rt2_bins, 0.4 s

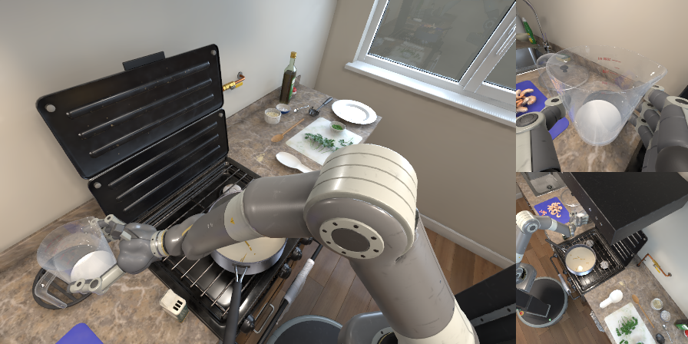R 732 -300 1072, 95 -6 -31, -6 -100 1, 105, tips 0 -67 176, 30 61 178, 0 61 178, -30 58 178. Camera 425 13 1668, -16 -68 -71, -99 14 9

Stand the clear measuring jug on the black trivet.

0 178 130 108 128 127 123 103 128 128 128 128 128 128 128 128 128 128 128 128
